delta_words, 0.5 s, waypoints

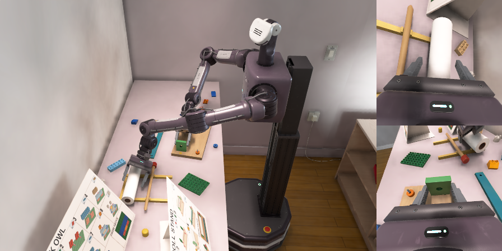R -44 1115 1324, -19 50 -85, -98 0 22, 56. L -276 1126 1050, -37 71 -60, -90 -43 5, 85. Base. Camera 1177, 0 60 80, 100 1 0

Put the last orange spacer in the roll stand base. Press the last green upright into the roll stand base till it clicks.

R right 1 down 14 away 1 tipaway 1 close 10 L left 1 down 1 tipaway 0
